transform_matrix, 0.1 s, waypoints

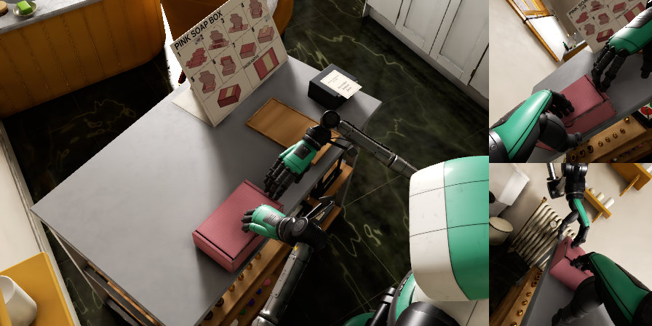R 525 -170 798, 13 39 -91, 5 92 40, 96, tips 15 -12 123, 21 102 125, 4 107 125, -13 107 122, -28 105 102. L 492 -20 824, 18 -7 -98, -98 4 -18, 42, tips 15 -18 124, 21 -75 125, 4 -75 125, -12 -77 122, -27 -78 109. Base. Camera 172 475 1904, 36 -47 -81, -80 -60 -1
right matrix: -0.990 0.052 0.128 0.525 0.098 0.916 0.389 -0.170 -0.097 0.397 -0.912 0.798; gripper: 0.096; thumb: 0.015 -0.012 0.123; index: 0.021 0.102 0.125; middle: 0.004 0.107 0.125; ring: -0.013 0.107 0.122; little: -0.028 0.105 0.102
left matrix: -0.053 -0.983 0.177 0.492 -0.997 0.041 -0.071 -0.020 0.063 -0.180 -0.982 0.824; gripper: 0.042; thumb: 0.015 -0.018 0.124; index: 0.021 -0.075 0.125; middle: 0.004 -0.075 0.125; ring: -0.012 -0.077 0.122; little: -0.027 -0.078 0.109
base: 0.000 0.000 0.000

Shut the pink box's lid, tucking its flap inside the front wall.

right matrix: -0.992 0.057 0.111 0.525 0.092 0.935 0.342 -0.171 -0.085 0.349 -0.933 0.783; gripper: 0.086; index: 0.022 0.091 0.127; middle: 0.005 0.091 0.127; ring: -0.012 0.107 0.121; little: -0.028 0.103 0.102
left matrix: -0.053 -0.983 0.176 0.493 -0.996 0.040 -0.075 -0.020 0.066 -0.180 -0.981 0.818; thumb: 0.015 -0.018 0.125; index: 0.021 -0.076 0.125; middle: 0.005 -0.076 0.126; ring: -0.012 -0.076 0.122; little: -0.028 -0.078 0.109
base: 0.000 0.001 0.000
